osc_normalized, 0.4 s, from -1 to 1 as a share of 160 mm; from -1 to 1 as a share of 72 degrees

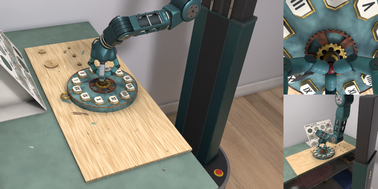R 427 -140 68, 1 0 -100, -22 97 0, 9, tips 0 -12 135, 12 7 135, -10 6 136. Base. Camera 1219 749 889, -61 -53 -60, -70 71 9

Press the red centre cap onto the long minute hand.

[0.000, 0.000, -0.029, 0.000, 0.000, 0.000, 1.00, 0.000, 0.000, 0.000, 0.000, 0.000, 0.000, 0.000, 0.000, 0.000, 0.000, 0.000, 0.000]
